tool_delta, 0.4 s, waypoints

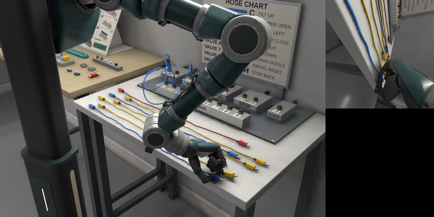R 134 599 715, 47 73 -50, 73 -1 68, 1, tips 17 35 106, 19 60 107, 6 43 71, -10 40 64, -21 39 57. Base. Camera 600, -1 46 89, 100 2 0

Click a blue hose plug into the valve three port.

R503499501501501499499t502516490i502484491m500500495r500500495l501500497 B500500501
